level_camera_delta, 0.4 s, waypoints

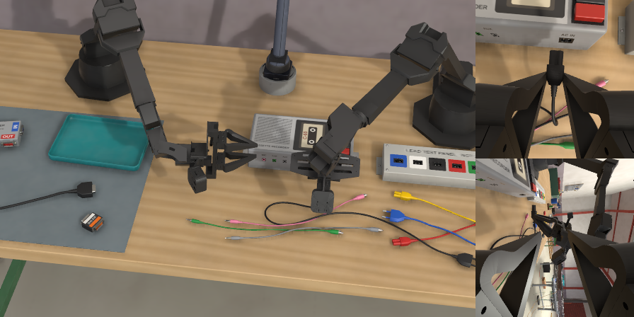R 28 1232 1278, 100 6 1, 6 -100 -3, 33. L 193 1299 1269, 7 86 50, 99 -1 -13, 19. Camera 1368, 0 70 71, 100 0 0

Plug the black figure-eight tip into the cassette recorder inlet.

R500500500 L501505500499501498496
